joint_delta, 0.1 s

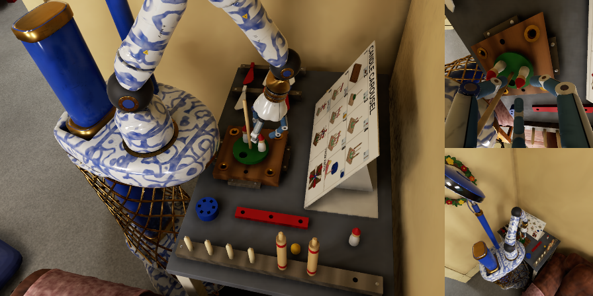R joints -36 30 0 123 4 43 66, 305 190 899, -25 -13 -96, 82 -55 -14, 44, tips 0 -31 146, 26 14 146, -26 15 146. Torso joints 579. Base. Camera 685 -429 1694, -43 49 -75, 84 52 -14

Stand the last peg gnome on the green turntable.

R514469492489492533486501t500499500i501500500m499501500 B500500500
